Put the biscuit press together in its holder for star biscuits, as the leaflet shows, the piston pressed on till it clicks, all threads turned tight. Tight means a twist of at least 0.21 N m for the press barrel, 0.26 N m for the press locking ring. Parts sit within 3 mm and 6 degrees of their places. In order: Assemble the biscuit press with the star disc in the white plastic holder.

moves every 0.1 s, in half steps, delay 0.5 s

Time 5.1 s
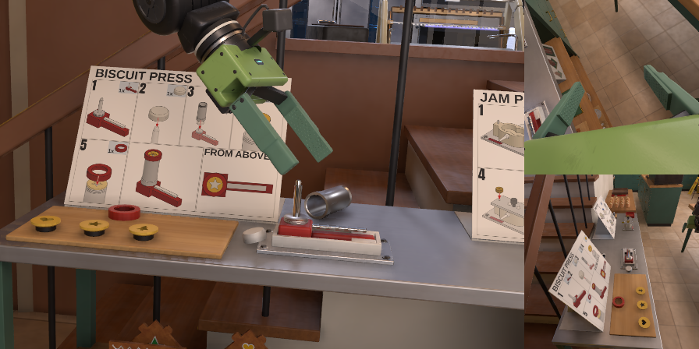C513 R517537437563571468459495409104e427389449

hold
B500501504
B500503515
B500505530
B500507545
B500509556
B501511565
B502512570
B502513573
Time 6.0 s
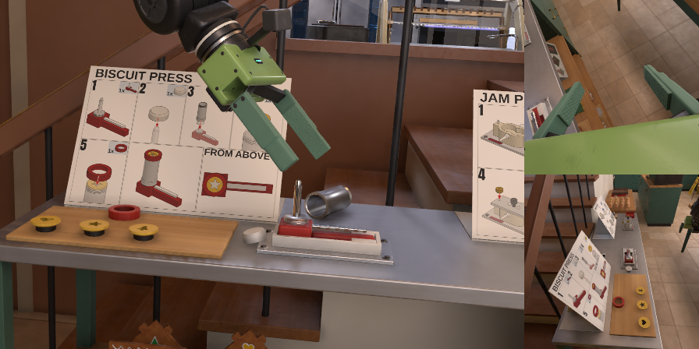C513 R517537448564571471463495407104e426389456

B503512572
B504511568
B503510560
B503508549
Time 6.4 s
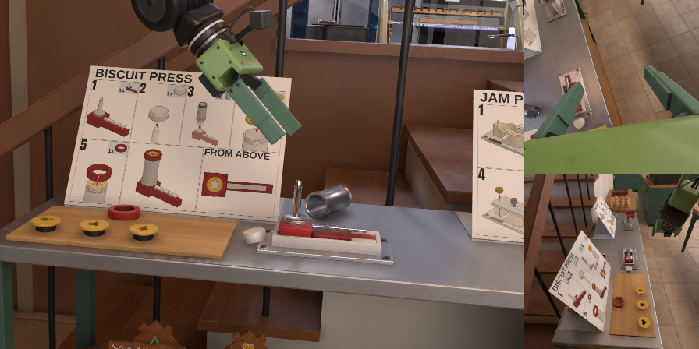C513 R510537496568571483481495402104e419389487

B503505536
B501503522
hold
hold
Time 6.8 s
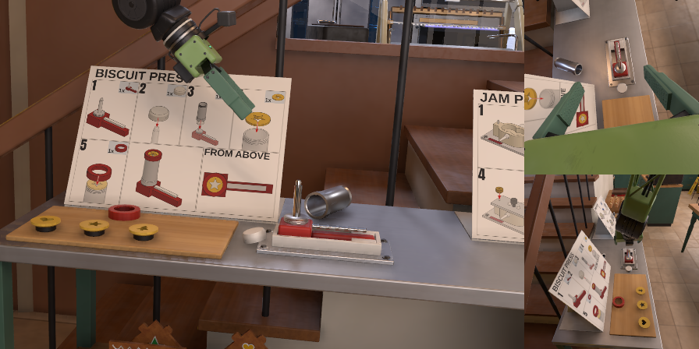C513 R494537545570571497501495400104e407389518

hold
hold
hold
hold
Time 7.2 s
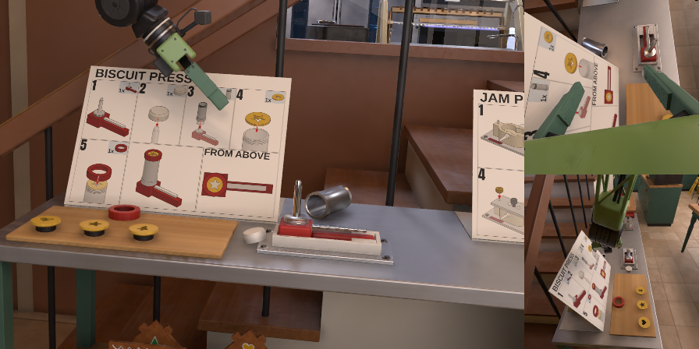C513 R485537562570571503509495401104e401389528

hold
hold
R503508492504514508460
R503518485509530516460
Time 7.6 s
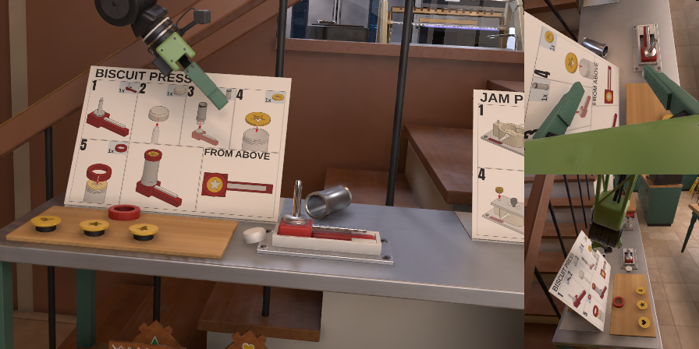C513 R486537562570571503509495400104e401389528

R504522483509536518460
R501520484511534520468
R500520486514534519500
R502520487515534520500
R502520489518534520500
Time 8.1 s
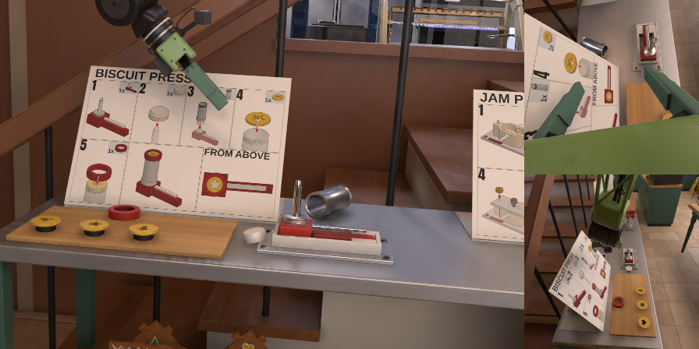C513 R486538561567574499502498400094e402389528

R502520489521532519500
R500518490524532519500
R502520489525534517500
R504522491528538516500
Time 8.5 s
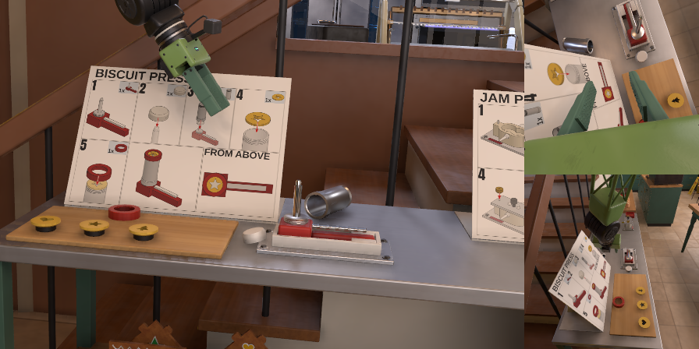C513 R486543557555583490475505403056e405392527

R504524491529540515500
R507524490533546513500
R509526487535552509500
R513528485534556507500
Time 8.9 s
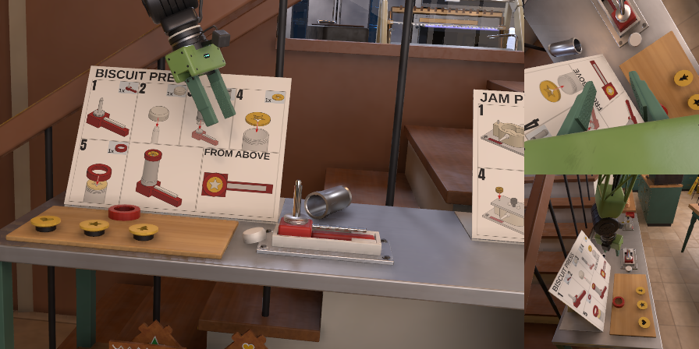C513 R487547555540591493451515414056e410393523

R513528485532560503500
R514528483530560502500
R514528483529560503500
R518528481529560503500
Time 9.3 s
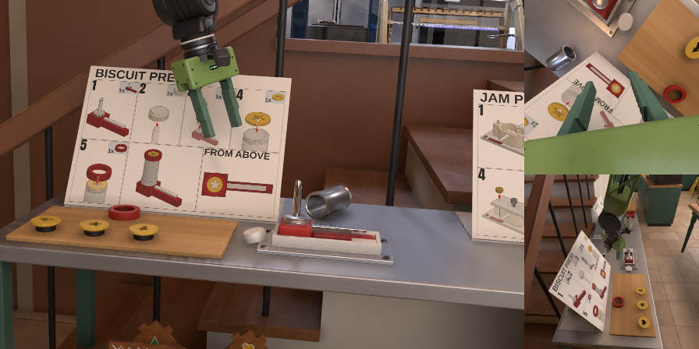C513 R488552553530595503425525439056e416396517

R517528482529560503500
R513526485527554504500
R509522487524544504500
R509518487522540503500
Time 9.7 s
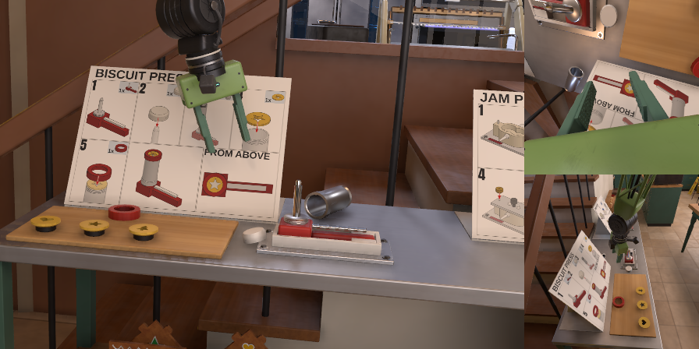C513 R491558549531594512407532485056e421399513

R512520486525546505500
R515526486530552506500
R517528482532556507500
R516528480533560505500
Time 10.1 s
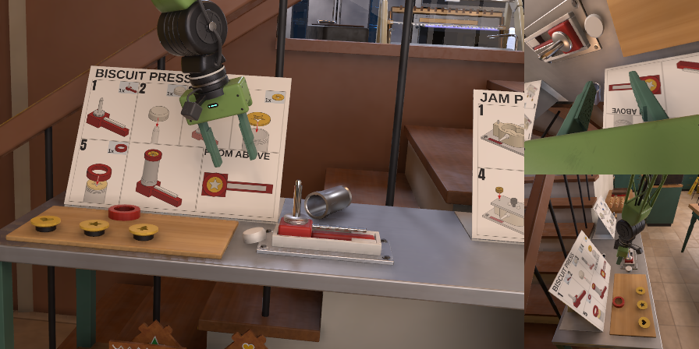C513 R495564546534592518409528531056e426403511

R516526480528558502500
R518524481522554500500
R518522481517550497500
R515520481511544495500
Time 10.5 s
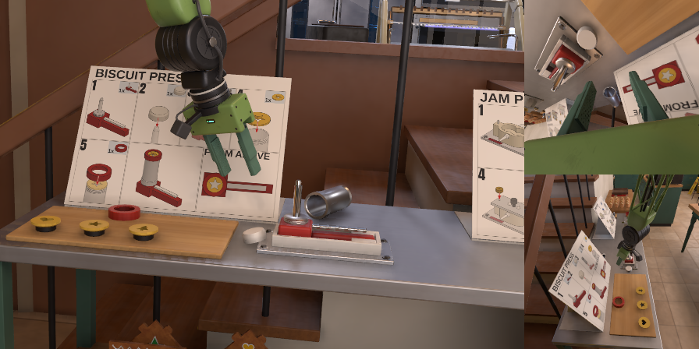C513 R497569543538590523426514566056e431408508

R512516482503538495500
R511516481502536494500
R511518481499536494500
R511516481495536494500
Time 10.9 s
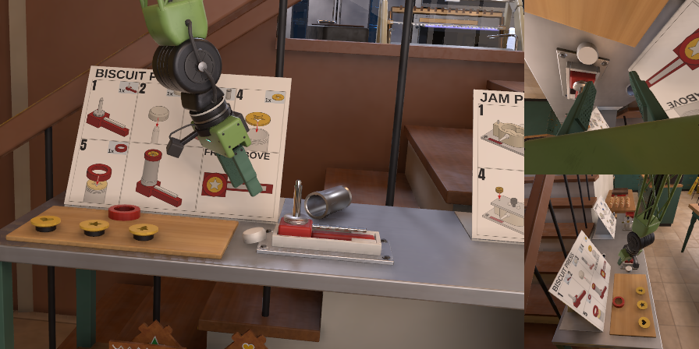C513 R501575539546586522460498592056e435413508

R510514482493534495500
R507514483493532495500
R503510488495520497500
hold
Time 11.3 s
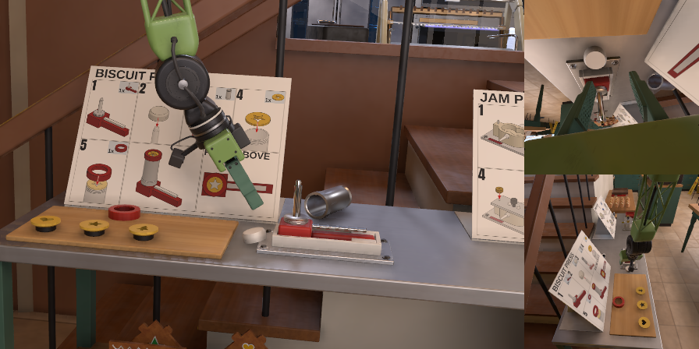C513 R504578534554583511488495599056e435417512

hold
hold
R503518499501500496500
R505536496500500493500
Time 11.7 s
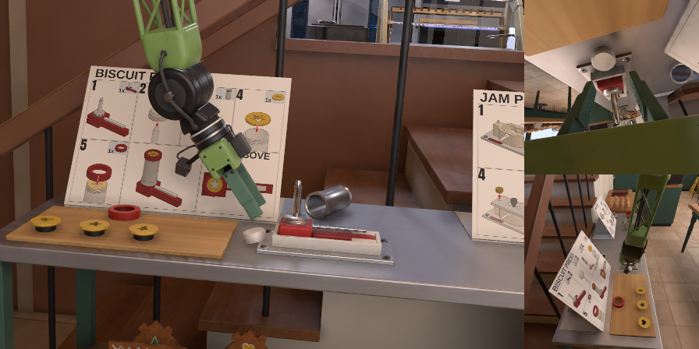C513 R506582531557582494512499599056e435421517

R505542496499500494500
R501534498
R500522500499500497500
R500514500
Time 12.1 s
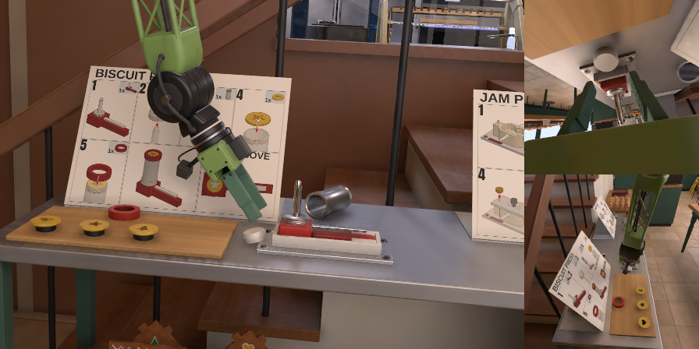C513 R506582530558581493513499599056e436422518

R500508500
hold
hold
R500498500500500500473
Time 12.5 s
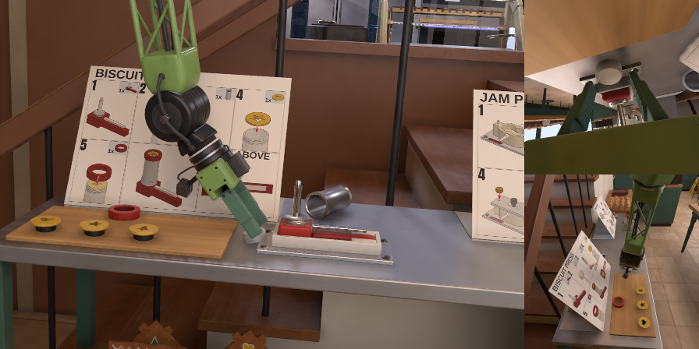C513 R506590530561579493513499599056e439429520

hold
hold
hold
hold
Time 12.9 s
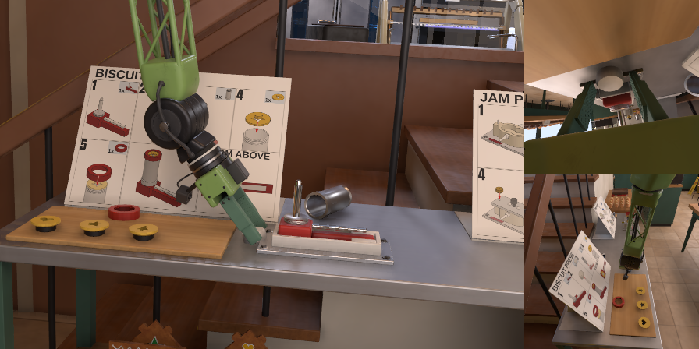C513 R507591530561579493513499599056e440430520

hold
R500496500
R500476500
R500454500502500501500
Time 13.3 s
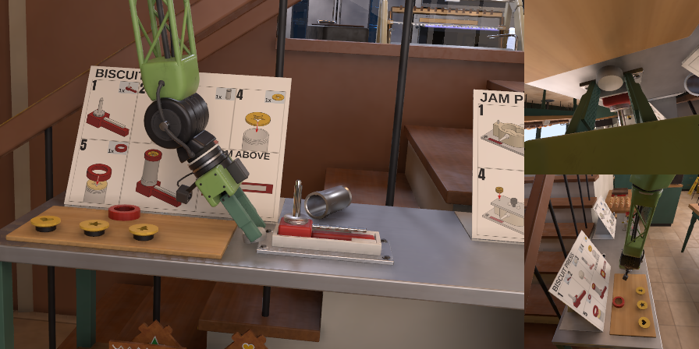C513 R507591530561579493513499599040e439430520

R499442504509492504500
R499444509517484507500
R497446508518480510500
R497444508516480511500
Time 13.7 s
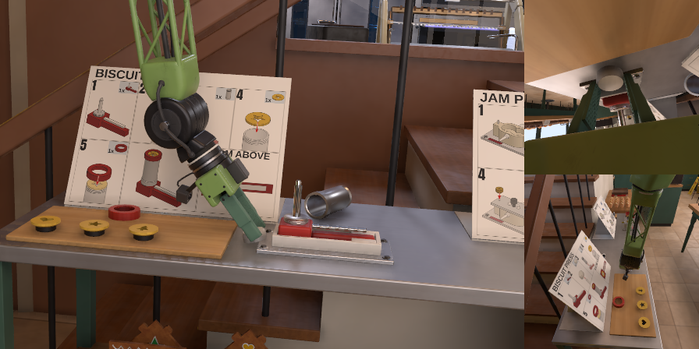C513 R507591530561579493513499599039e439429519

R497442508514480512500
R506440502506478512500
R523432499497474512500
R546434493488472511500
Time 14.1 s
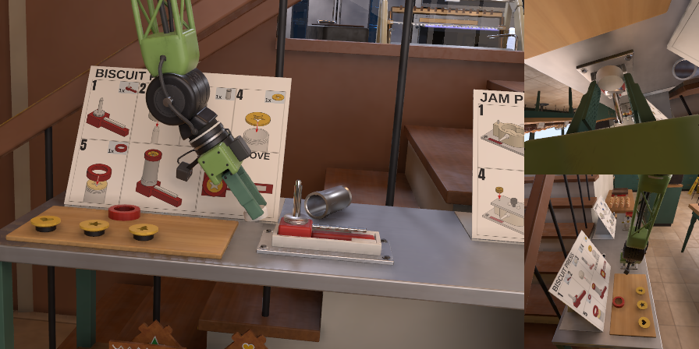C513 R506579531559581503506492599039e435417512

R572448487483474508500
R579476484482476509500
R555514487481476514500
R526530494485480511500
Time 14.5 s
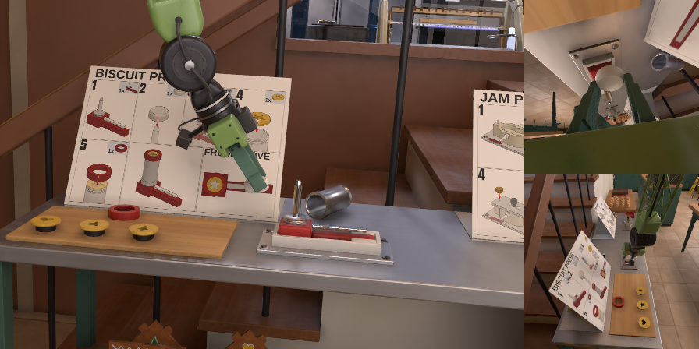C513 R507566532550585517491485599039e432405502

R509522497493490507500
hold
hold
hold
